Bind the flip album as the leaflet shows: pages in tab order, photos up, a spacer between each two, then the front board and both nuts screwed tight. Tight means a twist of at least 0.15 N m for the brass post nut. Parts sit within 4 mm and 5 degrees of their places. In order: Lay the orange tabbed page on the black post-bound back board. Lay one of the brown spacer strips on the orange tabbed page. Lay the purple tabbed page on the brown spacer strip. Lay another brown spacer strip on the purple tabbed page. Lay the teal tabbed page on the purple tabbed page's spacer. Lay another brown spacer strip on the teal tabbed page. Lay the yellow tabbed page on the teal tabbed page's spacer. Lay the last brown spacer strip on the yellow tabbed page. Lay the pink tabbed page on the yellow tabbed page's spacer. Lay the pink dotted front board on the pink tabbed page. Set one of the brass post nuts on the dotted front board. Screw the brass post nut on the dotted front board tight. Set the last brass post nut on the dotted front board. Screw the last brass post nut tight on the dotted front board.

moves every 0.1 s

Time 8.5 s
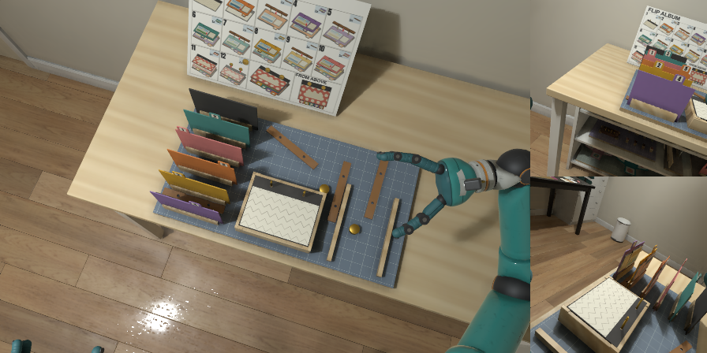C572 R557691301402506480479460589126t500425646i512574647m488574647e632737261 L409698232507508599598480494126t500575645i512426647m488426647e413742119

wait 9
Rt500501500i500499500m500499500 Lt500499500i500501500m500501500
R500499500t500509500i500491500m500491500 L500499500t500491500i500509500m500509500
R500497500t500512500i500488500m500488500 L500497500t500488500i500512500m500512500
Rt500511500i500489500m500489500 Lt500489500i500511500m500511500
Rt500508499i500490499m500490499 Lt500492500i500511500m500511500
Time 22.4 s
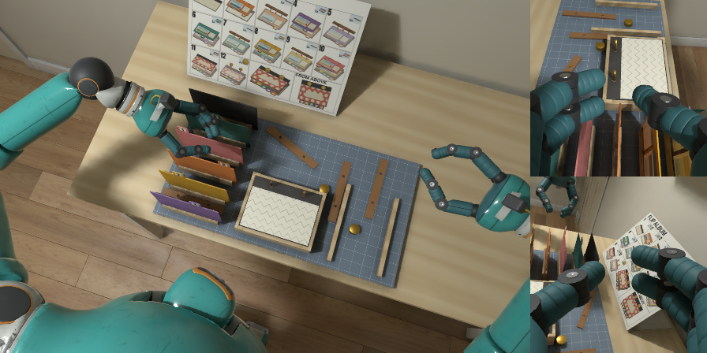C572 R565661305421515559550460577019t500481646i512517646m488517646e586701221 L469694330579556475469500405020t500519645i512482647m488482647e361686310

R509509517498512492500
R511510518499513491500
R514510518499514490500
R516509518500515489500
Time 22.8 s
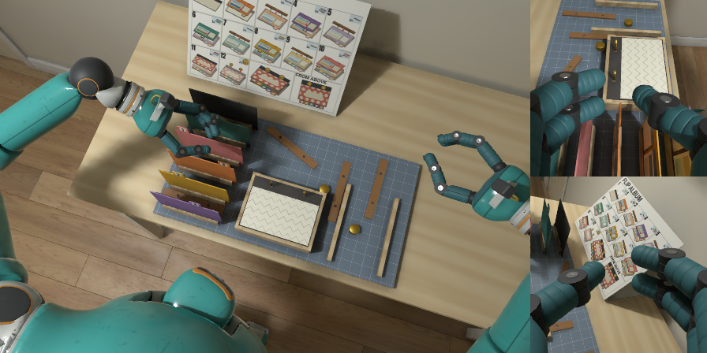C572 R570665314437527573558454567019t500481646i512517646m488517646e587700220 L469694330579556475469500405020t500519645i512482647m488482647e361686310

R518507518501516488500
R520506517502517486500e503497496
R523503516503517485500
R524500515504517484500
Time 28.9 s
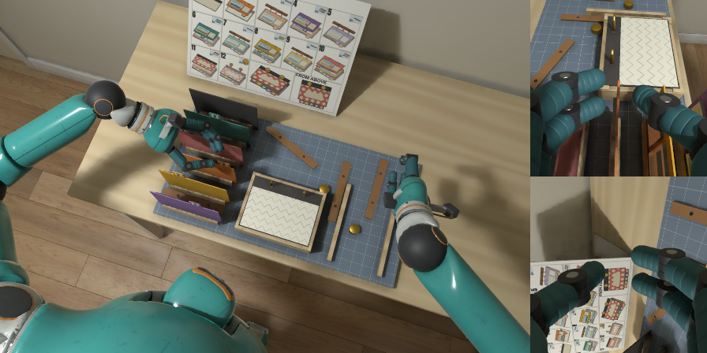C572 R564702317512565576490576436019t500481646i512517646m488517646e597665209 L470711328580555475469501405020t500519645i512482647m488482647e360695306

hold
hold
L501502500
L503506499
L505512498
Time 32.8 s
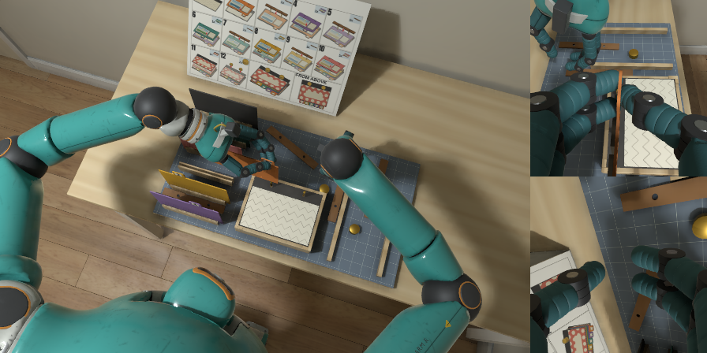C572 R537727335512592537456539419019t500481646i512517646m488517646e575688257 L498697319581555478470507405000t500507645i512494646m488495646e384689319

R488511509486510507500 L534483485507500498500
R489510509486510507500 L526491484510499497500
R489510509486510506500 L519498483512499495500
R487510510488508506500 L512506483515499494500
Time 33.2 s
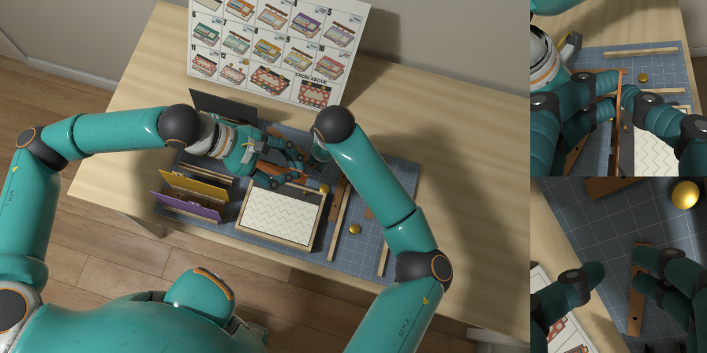C572 R531733339506599512439513422019t500481646i512517646m488517646e564688267 L512691311583553487471522407000t500507645i512494646m488495646e393687321

R484510512490507505500 L508511482517500494500
R480511514493505503500 L506513481517500494500
R476511515496503502500 L505513482518500493500
R474511516 L504514483518499493500
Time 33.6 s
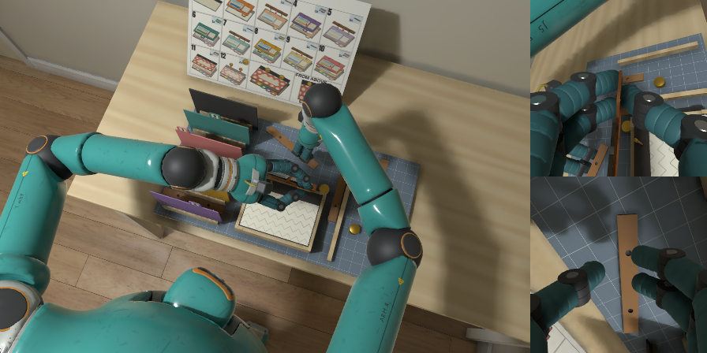C572 R522738344500600500433500426019t500481646i512517646m488517646e552687276 L515696304588547500475548416000t500507645i512494646m488495646e394694319

R474511516 L503516483518499494500
R480508513 L502517485518499494500
R488505508 L501518487518499494500
R495502504500500500500 L501518487518499494500
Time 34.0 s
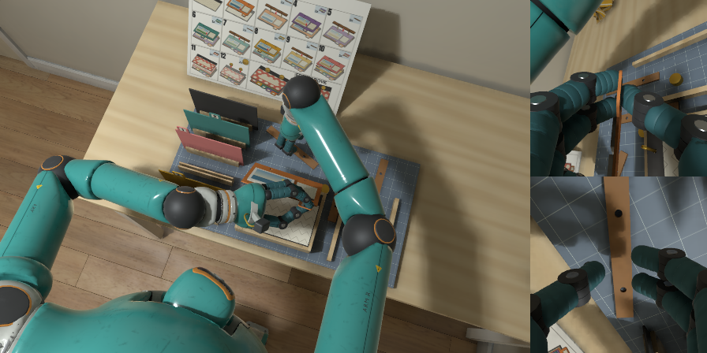C572 R513742350500600500433500426019t500481646i512517646m488517646e542686281 L516703297592536512482570431000t500507645i512494646m488495646e395706312

R498501501 L501518487518499494500
L500519487518500494500
L499521487518500494500
L498522487518499494500
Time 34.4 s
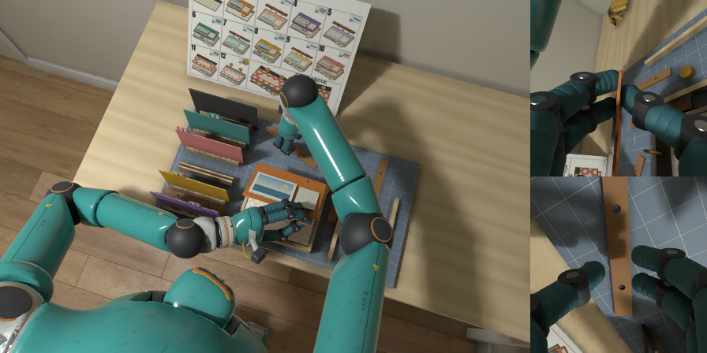C572 R513742350500600500433500426019t500481646i512517646m488517646e541686281 L516710292595523521490587452000t500507645i512494646m488495646e392720302

L498524487518499494500
L497524487517499494500
L497523488516499494500e487523464
L497517491512499496500e490516473
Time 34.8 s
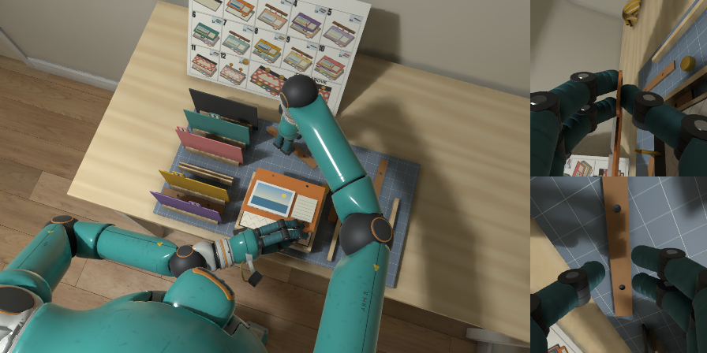C572 R513742350500600500433500426019t500481646i512517646m488517646e541686281 L515720287596507527499597476000t500507645i512494646m488495646e387731286

L498511494508500498500
L499505498504500499500
hold
L500500500
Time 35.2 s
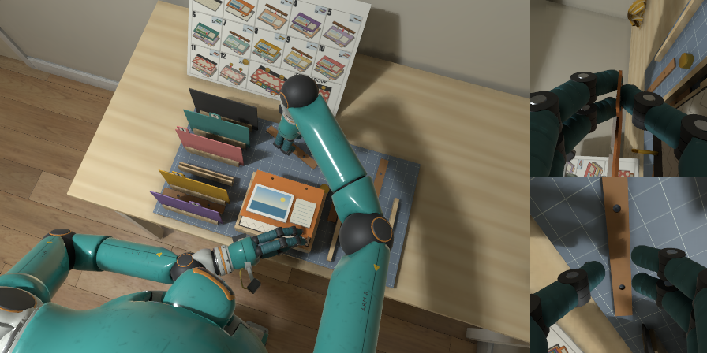C572 R513742350500600500433500426019t500481646i512517646m488517646e542686281 L515723285596503527502599483000t500507645i512494646m488495646e385734281

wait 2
R500501500 L500501500
R500502500 L500503500
R500504500 L499505499
R500504500 L499505499
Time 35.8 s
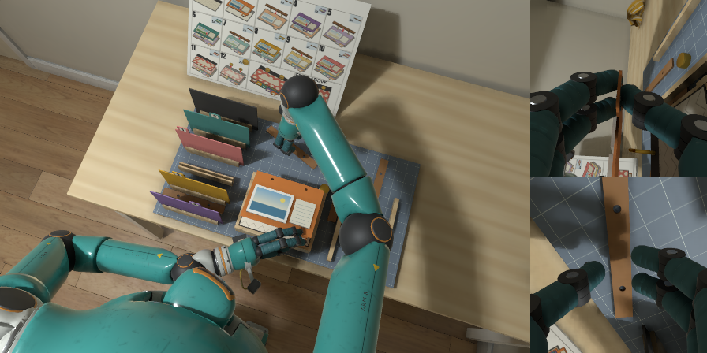C572 R513743350500600500433500426019t500481646i512517646m488517646e541686281 L515724285596503527501598483000t500507645i512494646m488495646e385734280

R500504500 L499506499
R500504500 L499505500
R500505500 L500505500
R500505500 L500505500
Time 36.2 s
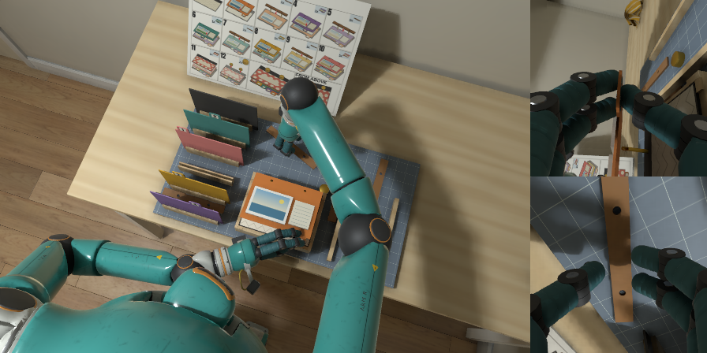C572 R513745350500600500433500426019t500481646i512517646m488517646e541687281 L514726285596503527501598483000t500507645i512494646m488495646e384735278

R500504500 L500506500
R500504500 L500506500
R500504500 L500506500
R500505500501500500500 L500505500
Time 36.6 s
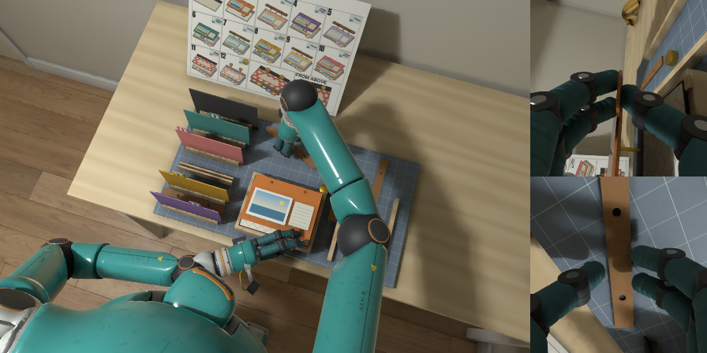C572 R513747350500600500433500426019t500481646i512517646m488517646e541688281 L514729285596503527501598483000t500507645i512494646m488495646e384736276

R500504500 L500505500
R500504500 L500506500
R500504500 L500506500
R500505500 L500506500
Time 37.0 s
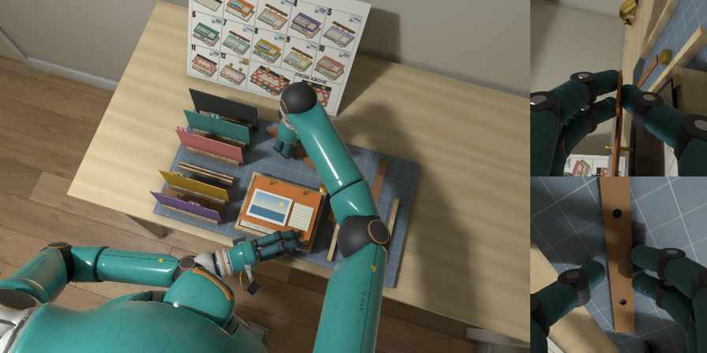C572 R513748350500600501433501426019t500481646i512517646m488517646e541689280 L514731285596503527501598483000t500507645i512494646m488495646e384737274

R500504500 L500505500
R500503499 L500505500
R500503500 L500505500
R500503500 L500504500
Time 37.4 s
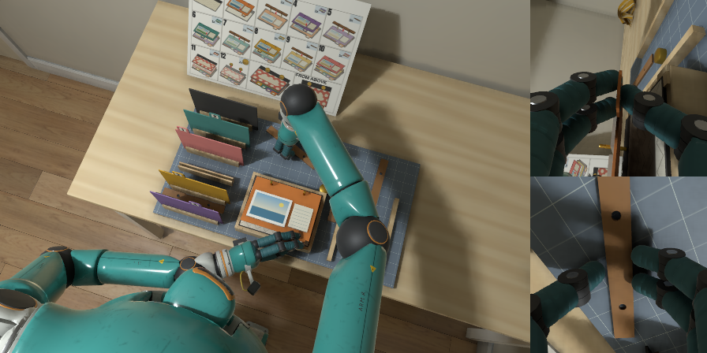C572 R513750350500600501433501426019t500481646i512517646m488517646e541690280 L515734285596503527502598483000t500507645i512494646m488495646e383738272

R499502500
R500502500
R500503500
R500500500
hold
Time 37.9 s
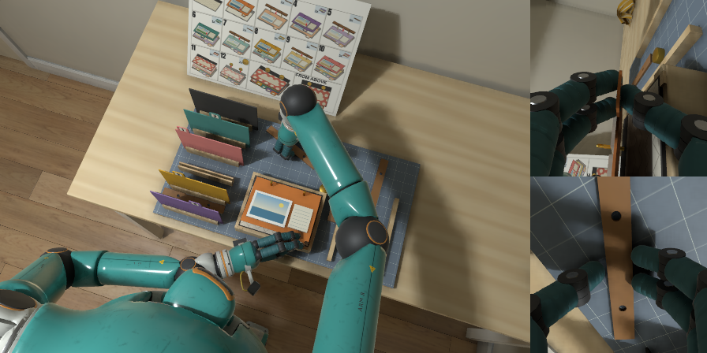C572 R513750350500600501433501426019t500481646i512517646m488517646e540690280 L515734285596503527502598483000t500507645i512494646m488495646e383738271

hold
hold
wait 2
Rt500506499i500496500m500496500 Lt500484492i500514494m500513494
Rt500505500 Lt500496499i500503499m500503499
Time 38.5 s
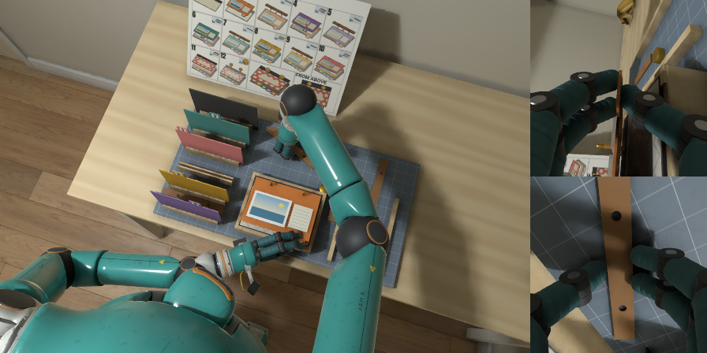C572 R513750350500600501433501426015t500484645i512516646m488516646e540690280 L515734285596503527502598483000t500508645i512494646m488495646e383738271

Rt500505500i500496500m500496500 Lt500501500i500499500m500499500
Rt500499500i500496500m500496500 Lt500502500i500498500m500498500
Rt500502499i500499500m500499500 Lt500503499i500497499m500497499
Rt500505498i500497499m500497499 Lt500505499i500494499m500494499
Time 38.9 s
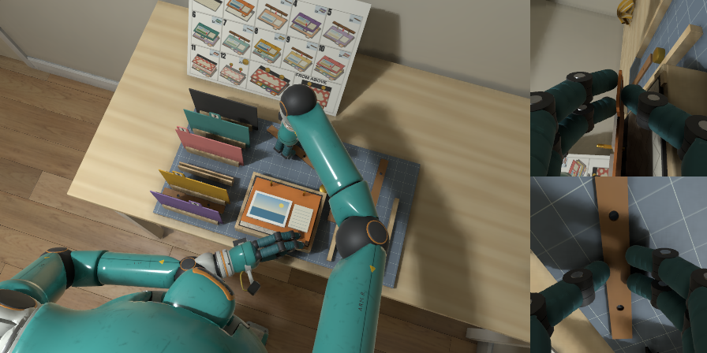C572 R513750350500600501433501426011t500485645i512513647m488514647e540690280 L515734285596503527502598483002t500511645i512491646m488492646e383738271

Rt500506498 Lt500510500i500491500m500490500
Ri500497499m500497499
Rt500504499i500497499m500497499 Lt500505501
Ri500497499m500497499
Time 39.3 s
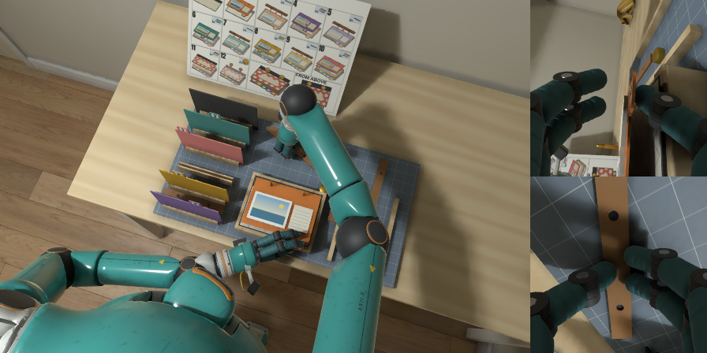C572 R513750350500600501433501426005t500490644i512512646m488512646e540690280 L515734285596503527501598483020t500520645i512483647m488483646e383738271

Li500499500
L500500499i500499500
L499501498
L499504496500501500500
L498508494
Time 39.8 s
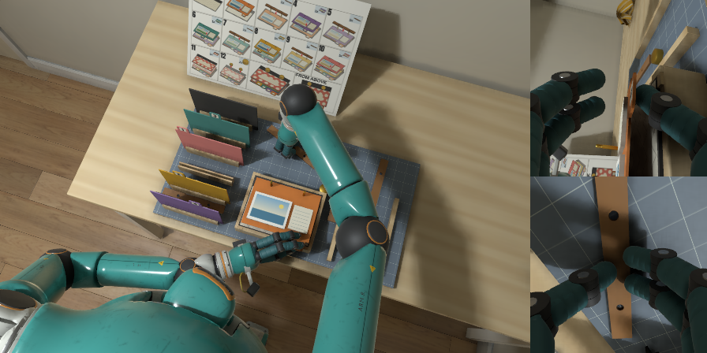C572 R513750350500600501433501426004t500490644i512512646m488512646e540690280 L514735284596503527501599483021t500520646i512482647m488482646e383738271

L498510493500502500500
L498510493500503500500
L497509493500503500500
L497508493500503500500
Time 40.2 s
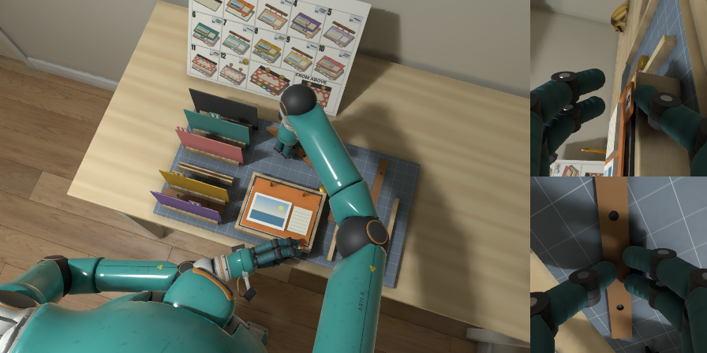C572 R513750350500600501433501426004t500490644i512511646m488511646e540690280 L513738281597503524501599483021t500520646i512482647m488482646e381739267

L497504493500504500500
L498500493499505500500t500499500
L498494493498504501500
L499487495496503501500
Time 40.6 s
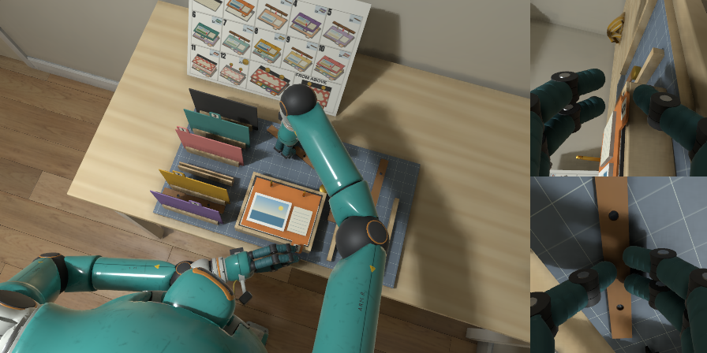C572 R513750350500600501433501426004t500490644i512511646m488511646e540690280 L512739277598504518499598482020t500519646i512482647m488482646e379738270

L499475499492501503500
L499465503488499505500e509478547
L498464509485496506500e511477545
L496468517484494506500
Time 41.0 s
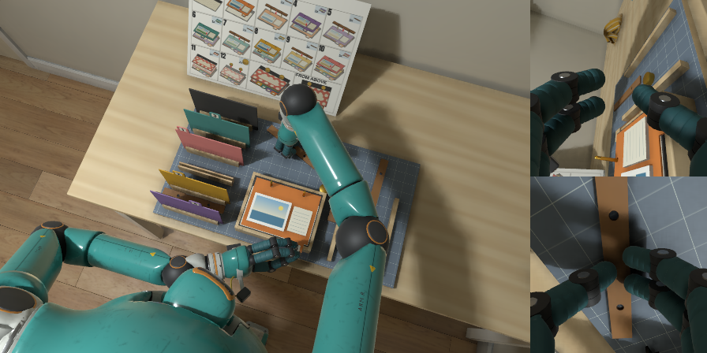C572 R513750350500600501433501426004t500490644i512511646m488511646e540690280 L511726278598513518494594466020t500519646i512482647m488482646e382730287

R500500500 L493473526484492505500
R500497500 L491477532485490504500
R500492499 L490479535485488504500
R500487499 L489480533485488504500
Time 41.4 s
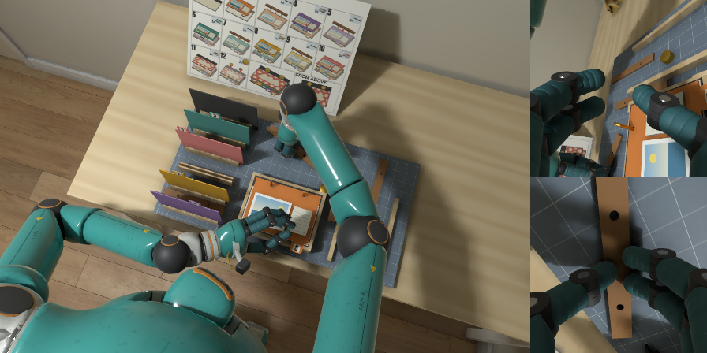C572 R513748350500600501433501426004t500490644i512511646m488511646e541689280 L508716291593525526493582444020t500519646i512482647m488482646e384723296

R500481496500499500500 L487481530485489504500e502483518
R500476493500498500500 L484482527484490504500e497481518
R501473490499497500500 L479484522483492503500e490479516
R500473487499496500500 L474487517483495503500
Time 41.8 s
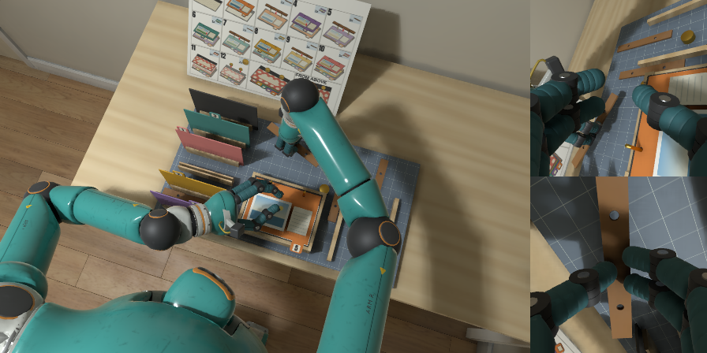C572 R513739347500600501435501424004t500490644i512511646m488511646e545686279 L500709303587538531498566425020t500519646i512482647m488482646e382715304

R501477482499494500500 L470488513482497503500
R501480479500492500500 L468488511481498502500
R501486476499489501500e523493490 L467490509481500502500
R501490473499487501500e524490489 L465494507481502503500
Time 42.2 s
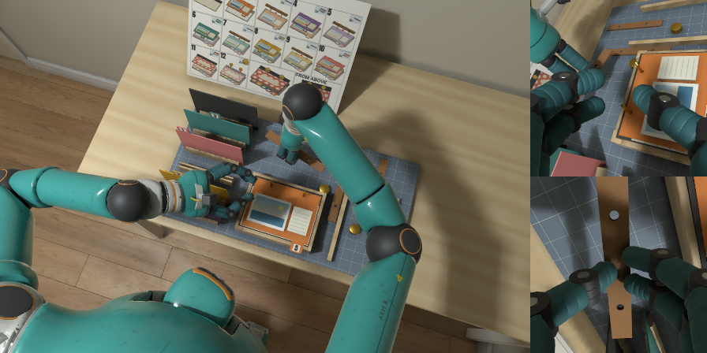C572 R513730338500600501445501417004t500490644i512511646m488511646e554684276 L487705308584549521498543410020t500519646i512482647m488482646e368703306

R502494470499486500500e525488487 L464498503482504504500
R502497470499486500500e522491487 L462504499483507504500
R501498474499487500500 L461509495484510504500
R500498480499490500500 L461511493485512503500
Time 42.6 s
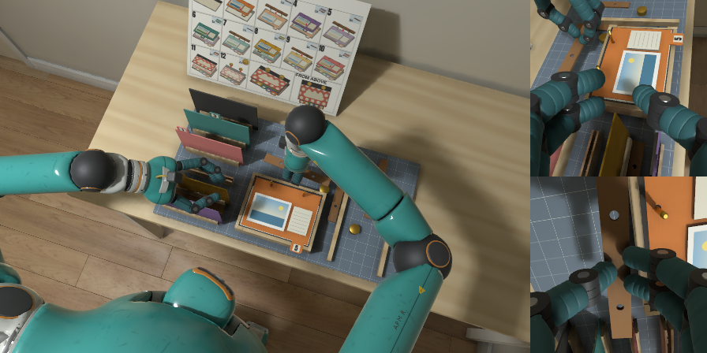C572 R514728326501600501463501407004t500490644i512511646m488511646e564681270 L470706308582557500487519403020t500519646i512482647m488482646e349688301

R501499487499493500500 L464512493487513503500
R501500492499496501500 L469511494488511503500
L478507496491508502500
L487504497495505501500
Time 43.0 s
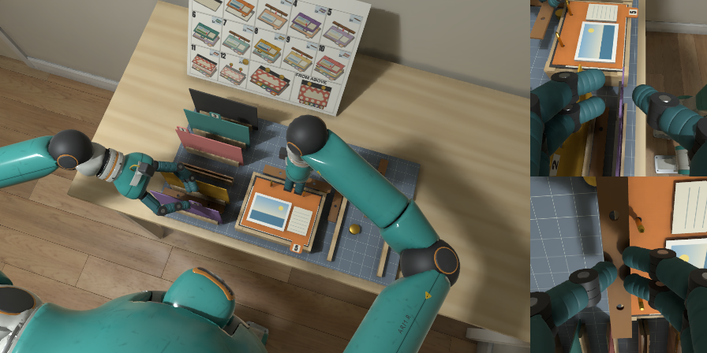C572 R514728322500600500469500405004t500490644i512511646m488511646e566681268 L457710305578559479472502404020t500519646i512482647m488482646e340683294

L494502498498503501500
hold
hold
hold
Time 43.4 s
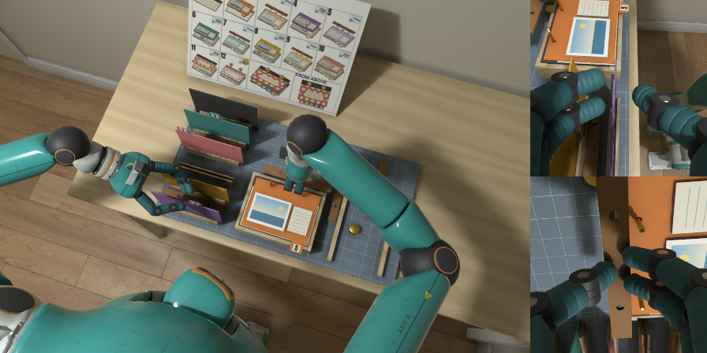C572 R514728322500600500469500405004t500490644i512511646m488511646e566681268 L455711305577559476470500405020t500519646i512482647m488482646e340683293

R498500499 L502503500
R496500497 L503507500
R493500495 L504512499500500499500
R490501493500499500500e500496502 L506515498
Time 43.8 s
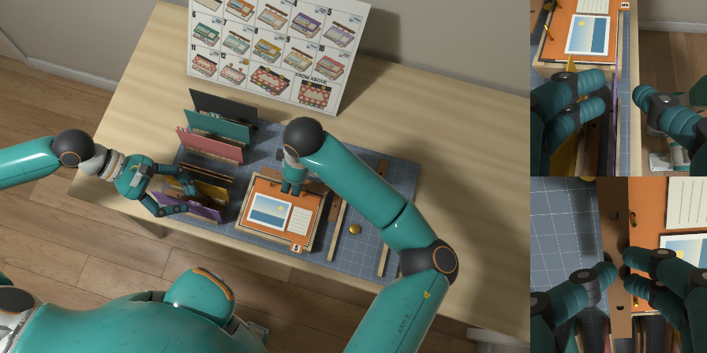C572 R512728320500600500469500405004t500490644i512511646m488511646e566681269 L457715305577558476470500405020t500519646i512482647m488482646e341685293

R490502493e500493503 L506517498500500499500
R492502494e500494502 L506516499
R495503496 L504512499
R498504498 L503507499
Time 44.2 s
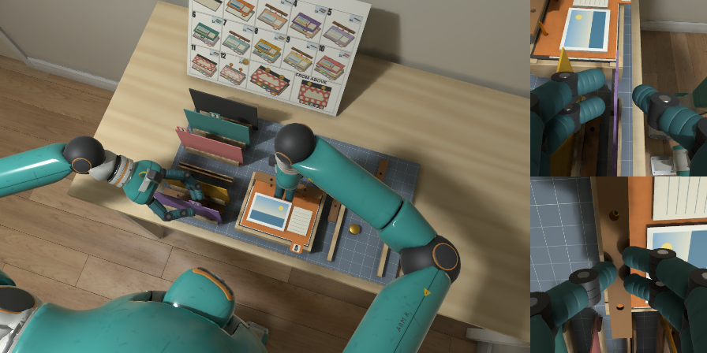C572 R509729318500600500470500405004t500490644i512511646m488511646e566679269 L459720304578558476469501405020t500519646i512482647m488482646e343690293

hold
L500501500
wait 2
Lt500494500i500505500m500504500
R500502500
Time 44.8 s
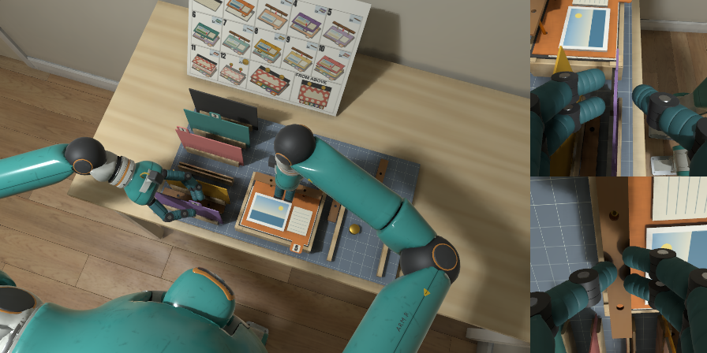C572 R509729318500600500470500405004t500490644i512511646m488511646e566680269 L459721304578558476470501405018t500518646i512483647m488483646e343690293

R500503500 Lt500494500i500505500m500504500
R500504500 Lt500494500i500505500m500504500
R500504500 Lt500494500i500505500m500504500
R500505500 Lt500494500i500505500m500504500
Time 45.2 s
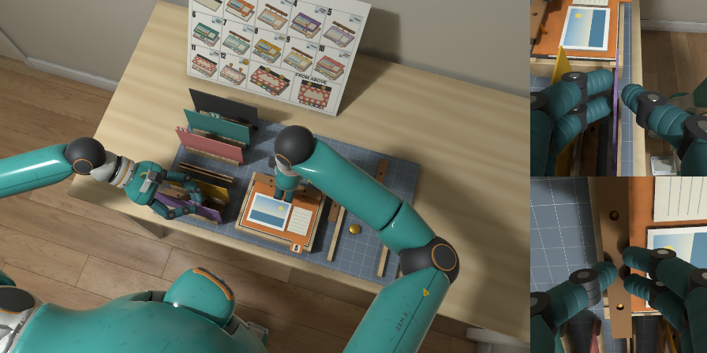C572 R509731318500600500470500405004t500490644i512511646m488511646e566680269 L459721304578558476470501405006t500511646i512488647m488487646e343690293

R500505500 Lt500495500i500505500m500504500
R500506500 Lt500499500i500503500m500504501
R500506500 Li500501499m500505500
R500505500 Lt500494497i500505498m500503499
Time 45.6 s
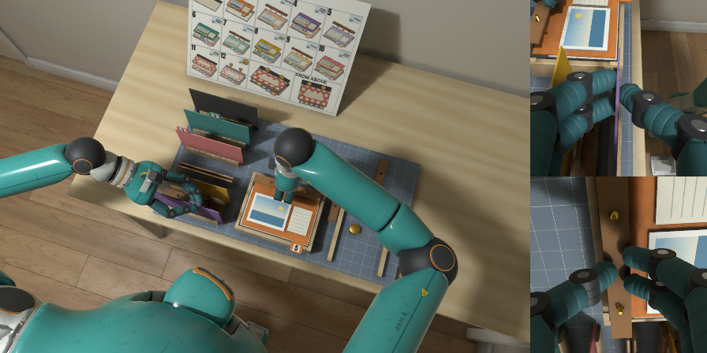C572 R509733318500600499470499405004t500490644i512511646m488511646e565682269 L459721304578558476470501405000t500508646i512491647m488492647e343690293

R500505500 Lt500483492i500512495m500509495
R500505500 Lt500474485i500519491m500516491
R500505500 Lt500473483i500522489m500519489
R500505500
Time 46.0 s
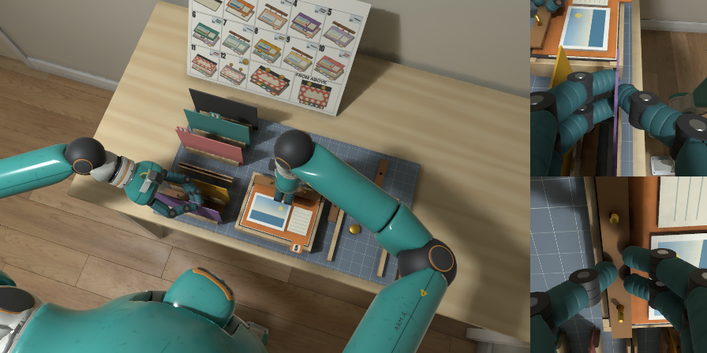C572 R509735318500600500470500405004t500490644i512511646m488511646e565683269 L459721304578558476470501405000t500505645i512492647m488492646e343690293

R500506500 Lm500519490
R500506500
R500505500
R500504500
